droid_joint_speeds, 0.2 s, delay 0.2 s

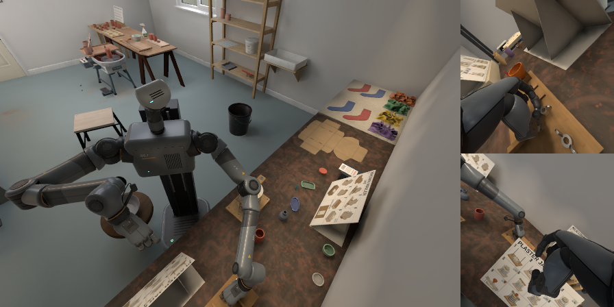R joints 67 68 -46 136 79 -72 40, 468 -38 1138, -1 0 -100, 71 70 0, 14, tips 17 25 107, 26 67 109, 6 44 75, -13 40 67. L joints 43 47 -51 65 98 -51 -59, 633 247 762, 1 0 -100, -43 90 -1, 0, tips 17 -37 107, 24 -52 109, 6 -44 69, -13 -40 61. Torso joints 674. Base. Camera 769 182 1859, -68 15 -72, 17 98 4

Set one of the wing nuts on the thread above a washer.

[0.00, 0.00, 0.00, 0.01, 0.00, 0.00, 0.00, 0.85, 0.000, 0.000, 0.000, 0.000, 0.000, 0.000, 0.000, 0.000, 0.000, 0.000, 0.000, 0.000, 0.00, 0.04, 0.00, 0.07, -0.01, -0.01, 0.04, 0.99, 0.000, 0.000, 0.000, 0.000, 0.000, 0.000, 0.000, 0.000, 0.000, 0.000, 0.000, 0.000, 0.001, 0.000, 0.000, 0.00]
